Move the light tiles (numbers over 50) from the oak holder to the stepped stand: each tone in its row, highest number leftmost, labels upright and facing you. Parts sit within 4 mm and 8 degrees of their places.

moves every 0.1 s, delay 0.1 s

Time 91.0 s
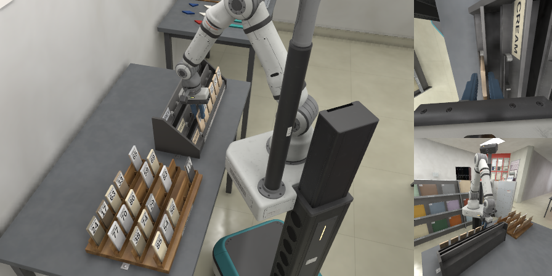C543 R495747545520598495405521523022e529613521

R495479499
R493474492
R491474482
R489478467
R488482455
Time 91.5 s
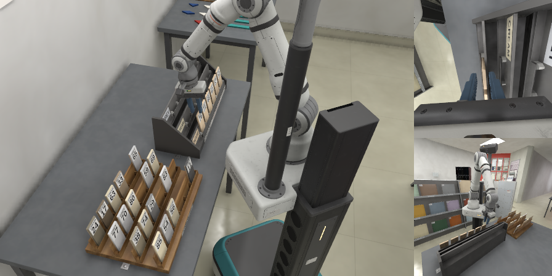C543 R492736540520598495405521523022e534609516

R488487447
R488492444
R489496444
R489498444
R490498443
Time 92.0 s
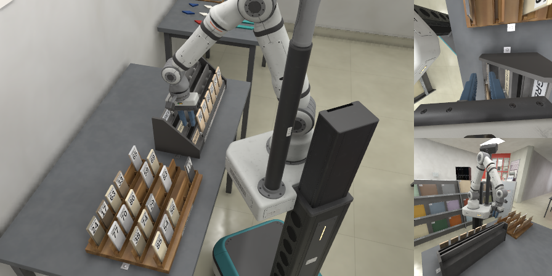C543 R486731512520598496405521523022e536606503

R490499443
R489500443
R489501443
R489501443
R490501443
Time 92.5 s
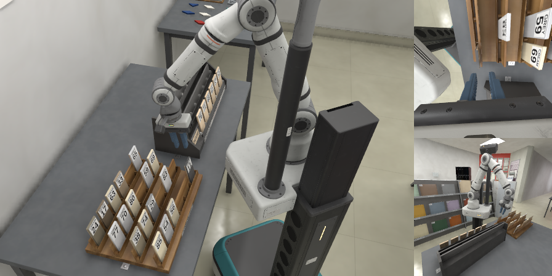C543 R480731480520598496405521523022e532607489

R490502444499501500500
R490503444
R490505443
R491506443
R492510445
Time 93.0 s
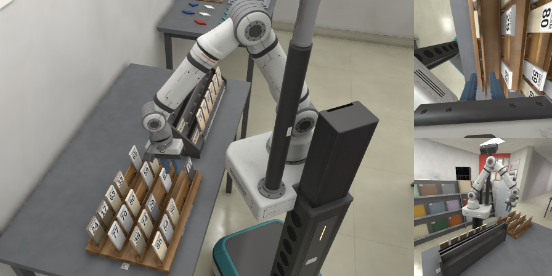C543 R476732454521598496405521524022e528610479

R493513450
R496516462
R498517475
R500512488
hold
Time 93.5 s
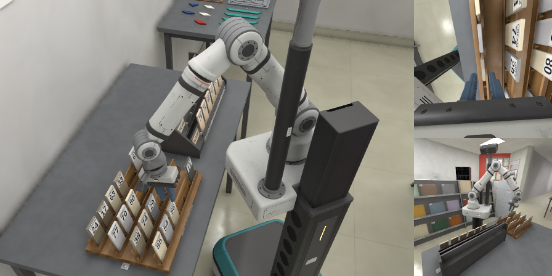C543 R473740434521598495405521524022e521617466

hold
hold
hold
R501509500
R503517499
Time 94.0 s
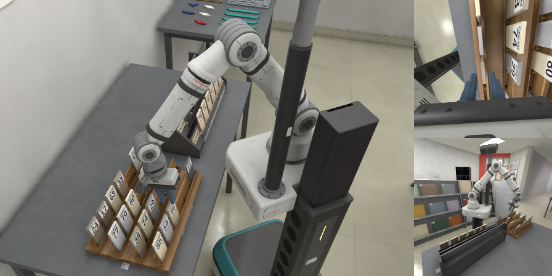C543 R473740434520598495405521524022e521617466

R504522499
R504521499
R504515499
R502509499500500500478
R501504500
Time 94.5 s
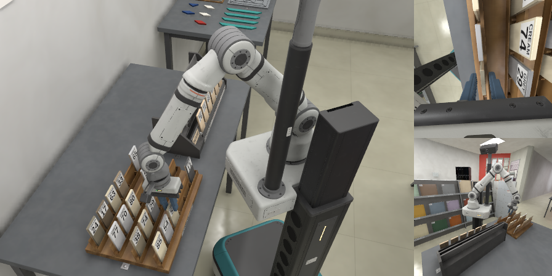C543 R475750433521598495405521524022e517621463

R501502500
hold
R500500500
hold
hold
hold
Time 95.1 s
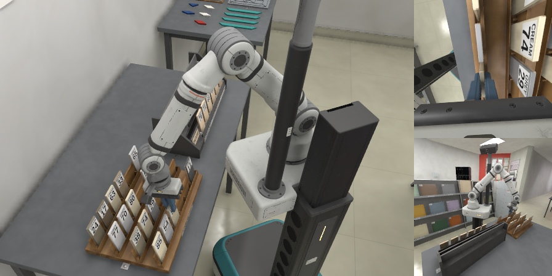C543 R476750433521598495405521524006e516622463

hold
R498488501
R496475501
R494462503
R494456508
R495457519
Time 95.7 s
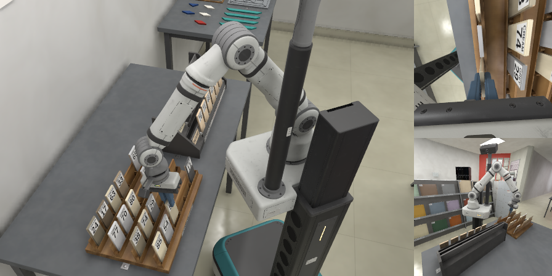C543 R474739434520598495405521524006e522616467

R498462532500500500500
R502471544
R504478552
R505485556
R506490558
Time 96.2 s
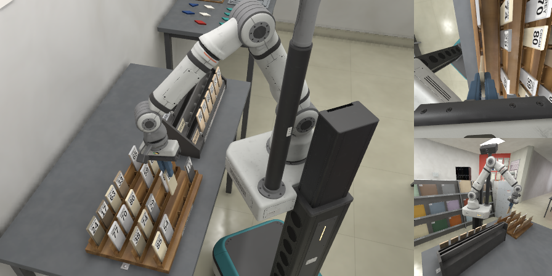C543 R474724451520598494405521524006e531609478

R507494559
R507495559
R507495559
R507495559
R507496559
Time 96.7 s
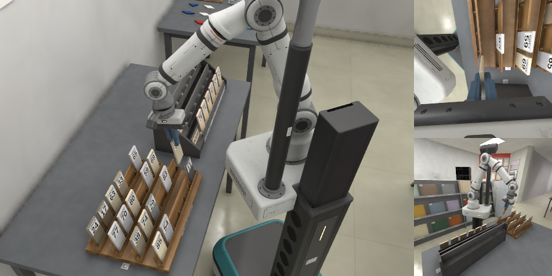C543 R477720481520598494405521524006e537604490

R508496559
R507496559
R507496559
R507496559
R507497559
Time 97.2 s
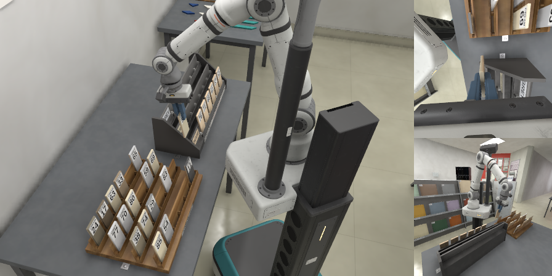C543 R481718514520598494405521524006e541603502

R507497559
R506497559
R506497559
R507497560
R507498560
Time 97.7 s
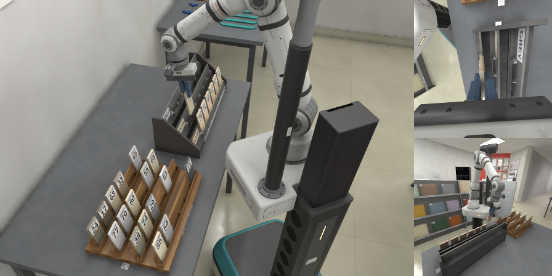C543 R485716541520598494405521524006e540605511

R507498559
R507499559
R507499559
R508499559
R508499559
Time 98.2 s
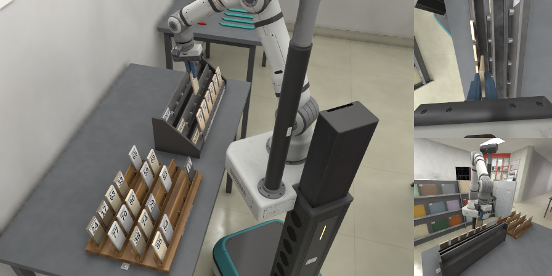C543 R489715572520598494405521524006e538610525

R508500559
R508501559
R508503558
R508504558
R509506556
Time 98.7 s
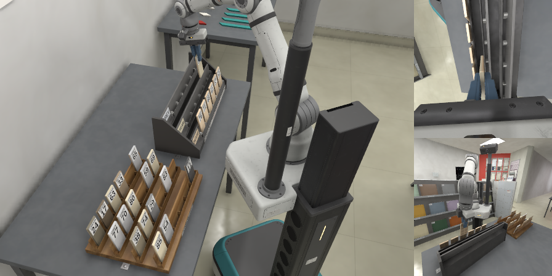C543 R493715602520598494405521523006e536619541

R509509553
R508513540
R507515526
R504510512
hold
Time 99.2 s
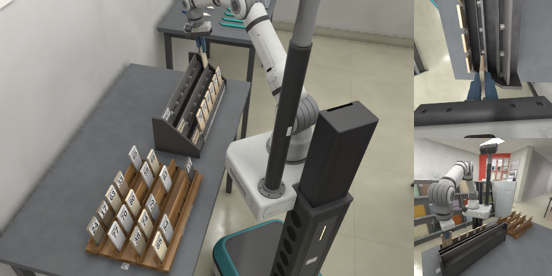C543 R497721626520598494405521524006e534632556

hold
hold
hold
R503509499
R505518499
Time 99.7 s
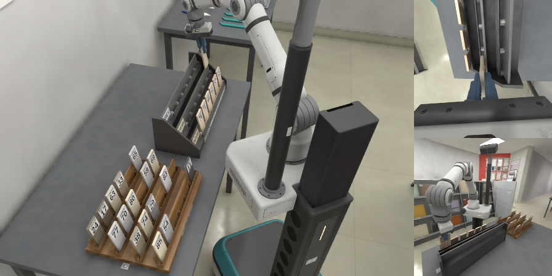C543 R497722627520598495405521523006e534633557

R506526499
R505528498
R504525498501499500500
R503519499
R502512500500500500500
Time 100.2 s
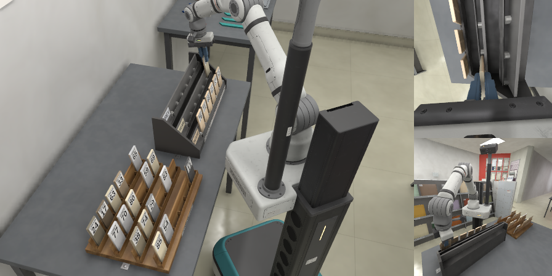C543 R500734626520598495405521523006e534635559

R502508500
R501504500
hold
hold
R500500499500500500516
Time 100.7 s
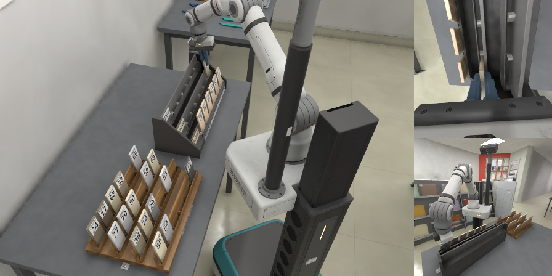C543 R500738626520598495405521523006e533637560

R500499499
R499497500
R499494500
R497487500
R495479499
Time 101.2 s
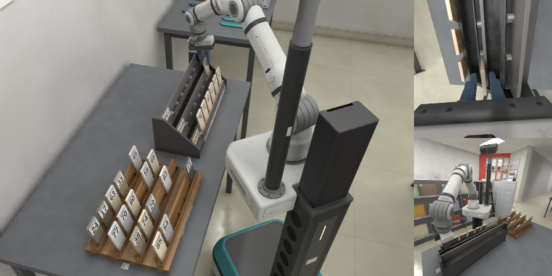C543 R500735626520598495405521523022e534636559

R491473493
R487473483
R481478468
R477483457
R476489450
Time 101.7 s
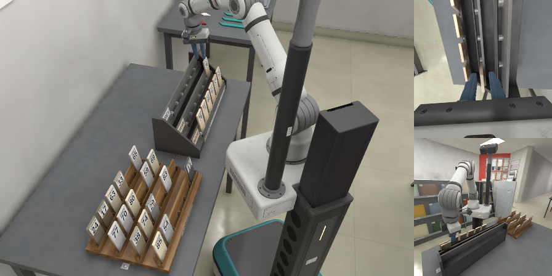C543 R493724617520598495405521523022e533630553

R476493449
R477496448
R477498448
R477500447
R477501447
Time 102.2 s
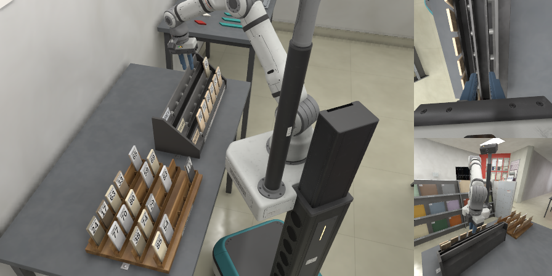C543 R480722588520598496405521523022e529620536

R478503448
R478503448
R478504447
R478504447
R478505448
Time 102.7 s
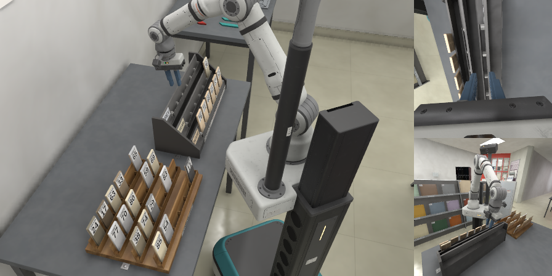C543 R468724560520598496405521523022e524617523

R479505448
R479505448
R478504447
R478504447
R478504447
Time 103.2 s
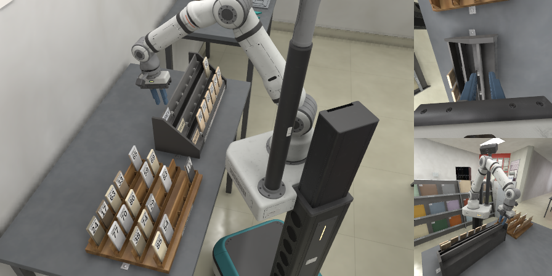C543 R458726536520598496405521523022e520617514

R478504448
R478503448
R478503448
R478503447
R478503447
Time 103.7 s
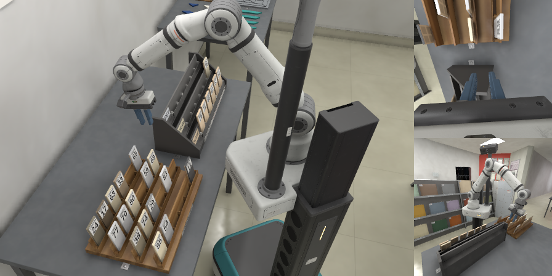C543 R446728506521598496405521523022e512621500

R478503448
R478503448
R478504448
R478505447
R479506447
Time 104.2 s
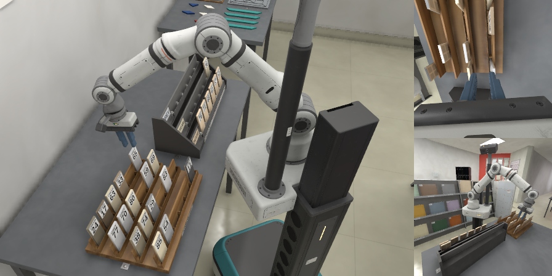C543 R434730479521598496405521523022e503628488

R479507448
R479509448
R480512449
R483515453
R489517464
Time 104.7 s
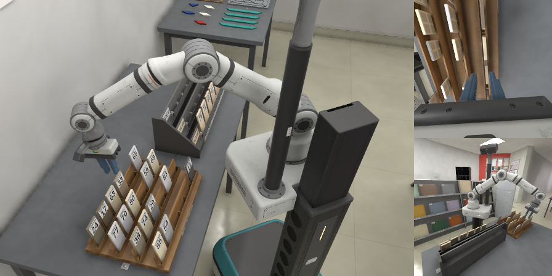C543 R425734455521598496405521523022e496638477

R494518477
R498512489
hold
hold
hold
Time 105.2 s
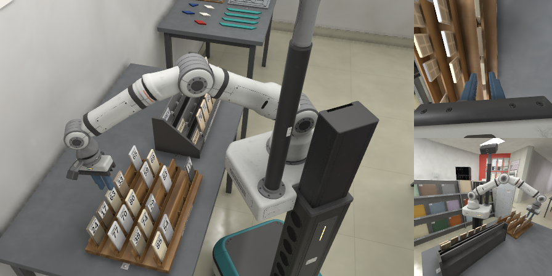C543 R422740446521598495405521523022e493646471

hold
hold
R502508500
R504517500
R505522499
R504520499
